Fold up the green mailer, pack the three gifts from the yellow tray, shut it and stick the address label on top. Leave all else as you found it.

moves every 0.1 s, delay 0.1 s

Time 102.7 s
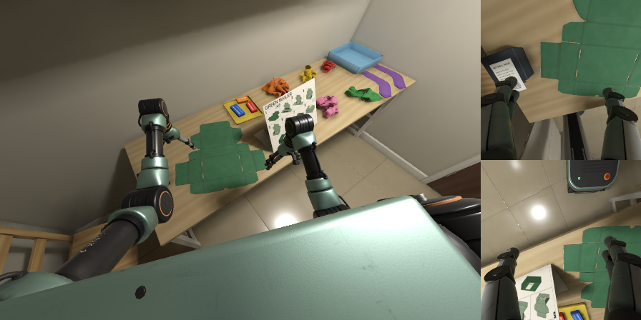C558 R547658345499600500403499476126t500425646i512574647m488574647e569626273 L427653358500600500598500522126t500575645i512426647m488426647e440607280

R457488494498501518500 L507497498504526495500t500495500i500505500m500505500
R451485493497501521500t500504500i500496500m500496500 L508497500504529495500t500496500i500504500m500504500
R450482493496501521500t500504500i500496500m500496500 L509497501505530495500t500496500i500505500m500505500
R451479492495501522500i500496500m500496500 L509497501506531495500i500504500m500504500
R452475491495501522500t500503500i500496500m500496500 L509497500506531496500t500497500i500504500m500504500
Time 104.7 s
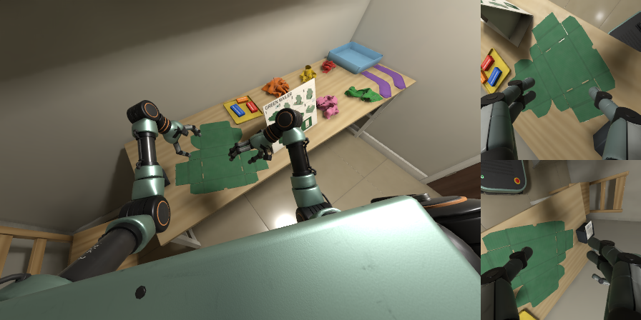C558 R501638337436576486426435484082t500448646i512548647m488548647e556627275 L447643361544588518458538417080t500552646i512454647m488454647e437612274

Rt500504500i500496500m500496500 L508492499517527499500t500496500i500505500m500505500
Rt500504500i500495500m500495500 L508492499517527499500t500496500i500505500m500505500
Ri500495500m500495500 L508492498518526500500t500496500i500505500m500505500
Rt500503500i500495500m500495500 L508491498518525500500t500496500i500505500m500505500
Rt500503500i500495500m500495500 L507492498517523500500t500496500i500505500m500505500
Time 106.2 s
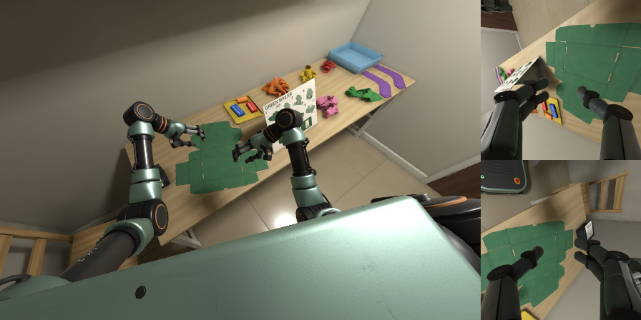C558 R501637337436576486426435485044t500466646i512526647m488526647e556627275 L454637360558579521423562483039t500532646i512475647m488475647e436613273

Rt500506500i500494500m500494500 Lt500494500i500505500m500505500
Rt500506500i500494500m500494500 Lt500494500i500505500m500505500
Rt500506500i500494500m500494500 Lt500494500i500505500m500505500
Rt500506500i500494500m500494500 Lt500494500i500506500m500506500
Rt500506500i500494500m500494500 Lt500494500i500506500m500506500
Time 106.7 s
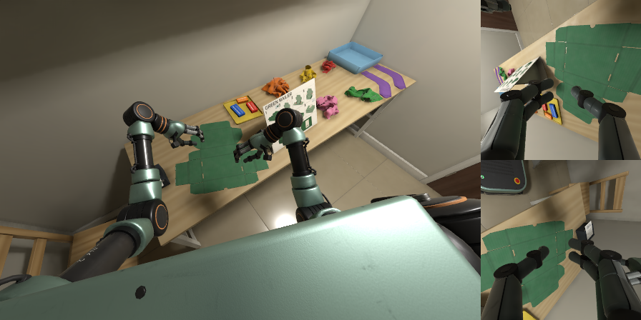C558 R501637337436576486426435484026t500475646i512518647m488518647e556627275 L454637360558579521423562483023t500522646i512483647m488483647e436614273

Rt500506500i500494500m500494500 Lt500494500i500506500m500506500
Rt500506500i500494500m500494500 Lt500494500i500506500m500506500
R500501498t500506500i500494500m500494500 L501501499t500494500i500506500m500506500
R500506498t500506500i500494500m500494500e500506501 L501505499t500494500i500506500m500506500e500505502
R500512499t500506499i500494499m500494499e500513502 L500511499t500494500i500506500m500506500e499512502
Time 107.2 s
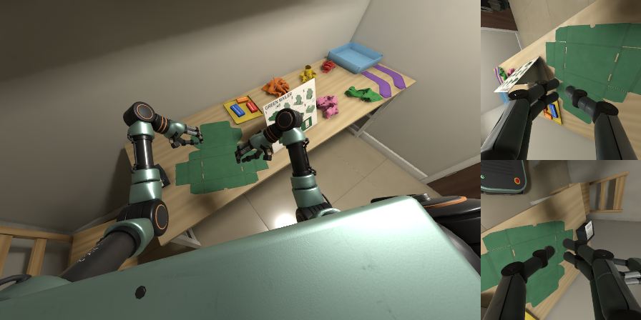C558 R501638337436576486426435484008t500484646i512509647m488509647e556627275 L454638360558579521423562483005t500513646i512491647m488491647e436614273

R500517499t500506499i500495499m500495499e500518502 L500517499t500494500e499518502
R500521499t500506500e500520501 L500522499t500494500e499520501
R500525499t500505500i500498500m500498500e500521499 L500525499t500496498i500504498m500504498e500521500
R500524499t500505500e500520500 L500523498t500490495i500508496m500508496e499520500
R500520499t500503498i500498499m500498499e500520501 L500520498t500485492i500512494m500512494e499520501
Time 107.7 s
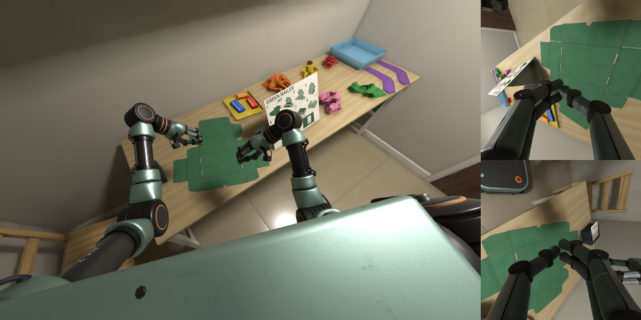C558 R501639337436576486426435485000t500492646i512504647m488504647e556627274 L454639360558579521423562483000t500506645i512497646m488497646e436614272

R500517499t500509496i500492497m500492497e500520502 L500518499t500484492i500513494m500513494e499519502
R500519499t500515492i500487494m500487494e500520502 L500519499t500491496i500507497m500507497e499519502
R500520499t500520488i500483491m500483491e500520501 L500520499t500499500i500501500m500501500e500520501
R500521499t500514492i500489494m500489494e500520501 L500520499t500501500i500499500m500499500e500520501
R500520499t500507497i500495498m500495498e500520501 L500520498t500501500e500520501
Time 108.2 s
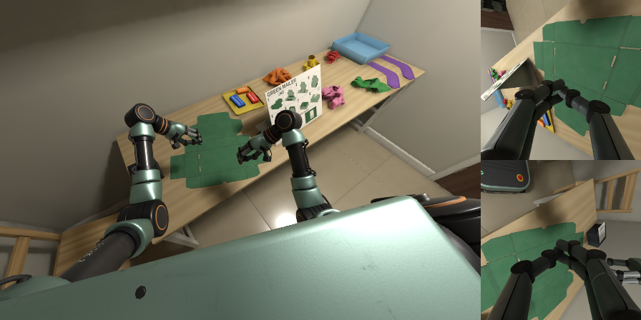C558 R501639337436576486426435484000t500496643i512500645m488500645e556627274 L454639360558579521423562483000t500505645i512497646m488497646e436614272

R500519499t500499500i500501500m500501500e500520501 L500519498e500520501
R500518499t500498501i500502501m500502501e500520502 L500519499t500499499i500501500m500501500e499519502
R500519499t500499500i500501500m500501500e500520502 L500519499e499519502
R500518499e500520502 L500518499t500498500i500502500m500502500e500519502
R500519499e500520501 L500519499e500520501
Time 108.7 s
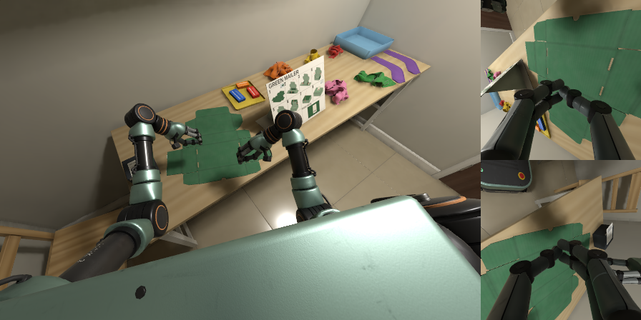C558 R501639337436576486426435484000t500494644i512503646m488503646e556627274 L454639360558579521423562483000t500506645i512497646m488497646e436614272

R500518499e500520502 L500518499e500519502
R500514499e499519503 L500513499t500499499i500501499m500501499e500518503
R500508499e499514504 L500508499t500499499i500500499m500500499e500513503
Rt500501500i500499500m500499500
Lt500498499i500502499m500502499
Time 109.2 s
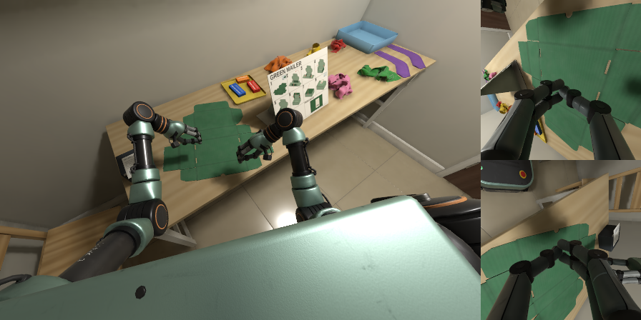C558 R501637337436576486426435485000t500494644i512503646m488503646e556627275 L454637360558579521423562483000t500506645i512497646m488497646e436613273

hold
hold
hold
R495514493496496500500 L511511508
R490528487492493499500 L521522516
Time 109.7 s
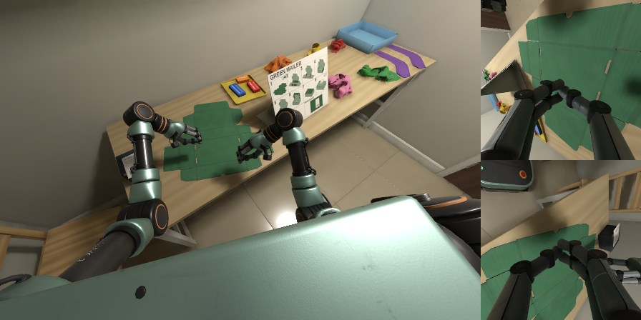C558 R500640336437575483426434484000t500494644i512503646m488503646e555627275 L455639362558578521423562484000t500506645i512497646m488497646e437613274

R488534486491492498500 L526527520
R488534486491492498500 L525528520
R489533485491492498500 L521526516
R490530486492493498500 L517526512
R493517491496496499500 L513526508
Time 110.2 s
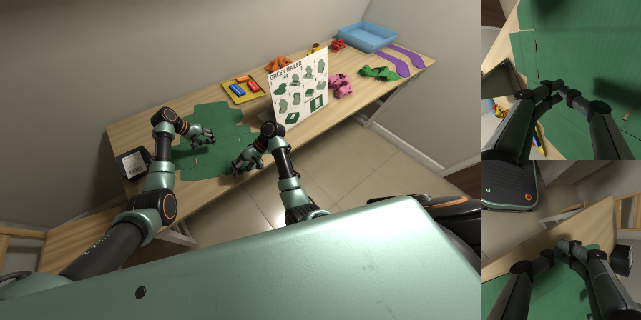C558 R494658328443572462426434485000t500494644i512503646m488503646e546626274 L467654371558579521423562483000t500506645i512497646m488497646e443608280

R498505496499498499500 L511526505
L506522502
R500499500500500500500 L502518500
L499515499
L499517498t500492497i500508497m500508497
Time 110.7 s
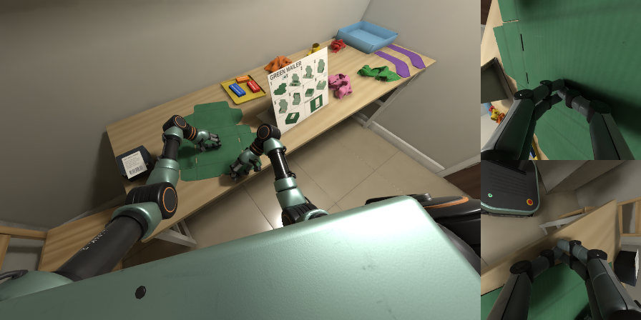C558 R493659328444572460426434484000t500494644i512503646m488503646e545626275 L470664374559578522423562484000t500501642i512496646m488496646e442605283

L500516498t500490495i500514494m500514494
L501515498t500495498i500512496m500511496
R501501502 Lt500500501i500509497m500507497
Lt500502501i500508498m500505498
R500502502 L501515498499500502500
